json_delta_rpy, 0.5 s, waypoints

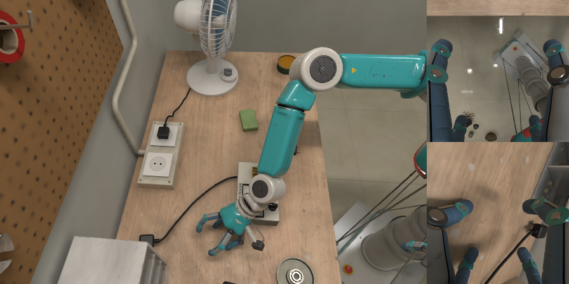R 649 -415 41, 70 -13 -70, 35 -79 50, 79, tips 0 -46 123, 46 0 123, 0 46 123, -46 0 123. L 416 -49 258, 0 0 -100, 0 -100 0, 126, tips 0 73 123, 73 0 123, 0 -73 123, -73 0 123. Camera 753 -241 814, -32 -45 -83, -77 64 -4

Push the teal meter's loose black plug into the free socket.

{"right": {"position": {"x": 8.5, "y": -35.1, "z": 34.7}, "rotation": {"roll": -0.2, "pitch": -3.1, "yaw": 4.5}, "grip": 0.42, "thumb": {"thumb_x": 0.0, "thumb_y": 13.9, "thumb_z": 0.1}, "index": {"index_x": -13.5, "index_y": 0.0, "index_z": 0.0}, "middle": {"middle_x": 0.0, "middle_y": -13.5, "middle_z": 0.0}, "ring": {"ring_x": 13.5, "ring_y": 0.0, "ring_z": 0.0}}, "left": {"position": {"x": -0.1, "y": 0.0, "z": 0.0}}}
